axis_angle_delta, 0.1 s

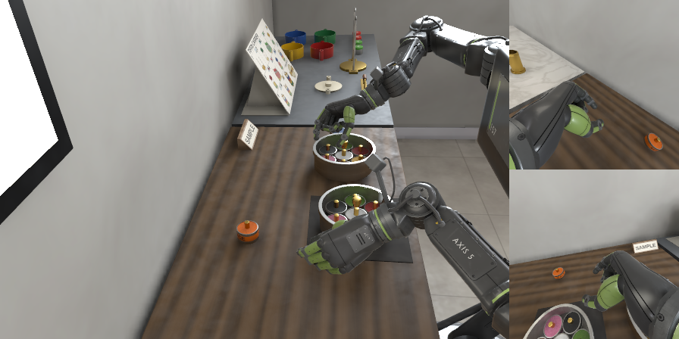R 454 -165 191, 35 61 -72, 89 -45 6, 32, tips 15 14 125, 15 79 125, 6 44 74, -10 40 66, -21 39 60. L 491 239 186, 61 -46 -64, -61 -79 -1, 13, tips 15 -27 124, 15 -66 125, 7 -44 74, -10 -40 66, -21 -39 60. Base. Camera 466 875 778, 15 -83 -54, -99 -13 -7

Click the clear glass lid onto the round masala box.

right position: 1.1 -3.1 0.0; rotation: 0.15 -0.07 -0.99 8.6; gripper: 3.2; thumb: 0.0 0.0 0.0; index: 0.0 0.0 0.0; middle: 0.0 -0.1 -0.1; ring: 0.0 0.0 0.0; little: -0.1 0.0 -0.1
left position: 0.0 0.0 0.0; gripper: 1.3; thumb: 0.0 0.0 0.0; index: 0.0 0.0 0.0; middle: 0.0 0.0 0.0; little: 0.0 0.0 0.0
base: 0.0 0.0 0.0
